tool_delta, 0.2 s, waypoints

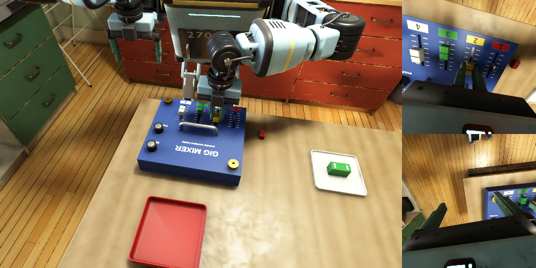R -177 414 650, 0 100 0, 100 0 -5, 110. L 57 514 512, 0 100 1, 98 0 -18, 15. Base. Camera 1420, 2 76 65, 100 -2 0

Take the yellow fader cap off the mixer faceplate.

R500500500 L500499485500501499485 B500500500
